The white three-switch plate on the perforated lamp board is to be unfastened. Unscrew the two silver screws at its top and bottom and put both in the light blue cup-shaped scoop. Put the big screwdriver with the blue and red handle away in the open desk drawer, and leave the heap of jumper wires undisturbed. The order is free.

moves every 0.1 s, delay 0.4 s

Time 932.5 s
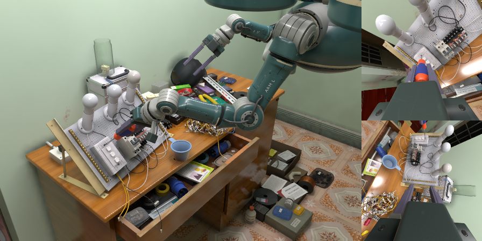C531 R510618552429569485431437535042e604592574 L454644478436567536576555534025e548612454

L500500500460541523500
L501500500459541523500
L500500500459541523500
L500500500459541523500
L500500499460540522500
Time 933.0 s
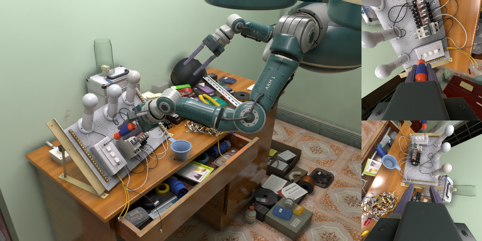C531 R510618552429569485431437535042e604592574 L454644479434566535537570438025e546606439

L500500500460540522500
L500500500460540522500
L500499500460541522500
L500499499460541522500
L500499499459541523500
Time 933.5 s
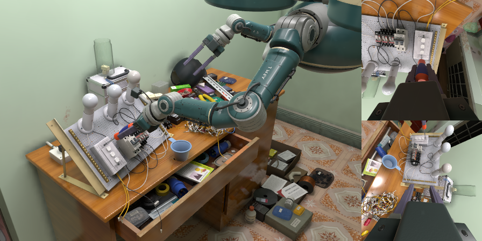C531 R510618552429569485431437535042e604592574 L455644479433565536457506410025e541594428

L500500500460540523500
L500500501460540522500
L500500500459541522500
L500499499459541523500
L500500499460540522500
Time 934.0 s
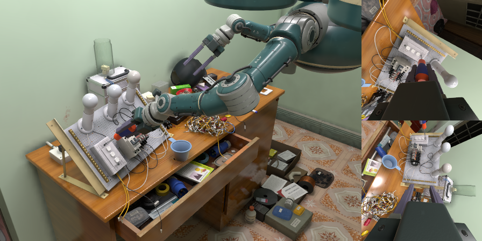C531 R510618552429569485431437535042e604592574 L454644478434564539426435482025e534581425

L500500499460540522500
L500499500459541523500
L500500500459541523500
L500500501460540522500
L499500500460540523500
